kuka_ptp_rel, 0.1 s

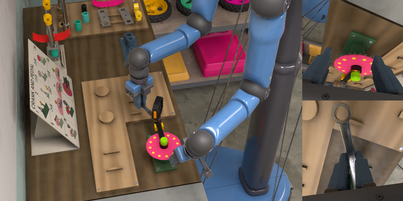R joints -33 9 92 0 -101 -86, 428 11 941, 0 0 -100, -87 -49 0, 14. L joints 40 -8 108 27 -112 -111, 335 306 951, 10 -47 -87, 98 20 0, 70. Torso joints 828. Base. Camera 644 1333 2295, -14 -69 -71, -98 20 -1

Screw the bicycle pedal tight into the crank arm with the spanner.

R: PTP_REL {A1 -0.21, A2 -1.12, A3 1.25, A4 0.16, A5 -0.42, A6 5.29}
R: GRIP(0.0)
